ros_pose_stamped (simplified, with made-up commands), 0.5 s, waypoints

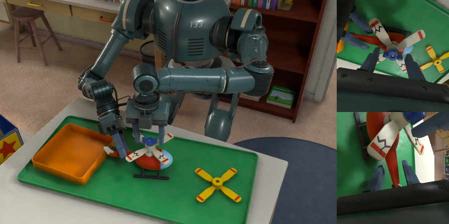R 548 8 60, 46 61 -64, 66 25 71, 42. L 525 86 133, 0 -1 -100, -31 95 -1, 58. Base. Camera 1170 477 848, -69 -35 -64, -43 90 -3
right_pose: {position: {x: 0.5484, y: 0.0081, z: 0.0604}, orientation: {x: 0.449, y: 0.787, z: 0.419, w: 0.053}}
right_gripper: {position: 0.0424}
left_pose: {position: {x: 0.5253, y: 0.0858, z: 0.1327}, orientation: {x: 0.159, y: -0.987, z: 0.004, w: 0.002}}
left_gripper: {position: 0.0582}
base: {forward: 0.0000, left: 0.0000, turn_left: 0.000}

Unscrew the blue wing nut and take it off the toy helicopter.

right_pose: {position: {x: 0.5492, y: 0.0100, z: 0.0585}, orientation: {x: 0.449, y: 0.787, z: 0.420, w: 0.053}}
right_gripper: {position: 0.0184}
left_pose: {position: {x: 0.5252, y: 0.0858, z: 0.1297}, orientation: {x: 0.158, y: -0.987, z: 0.004, w: 0.002}}
left_gripper: {position: 0.0362}
base: {forward: -0.0001, left: 0.0001, turn_left: 0.000}
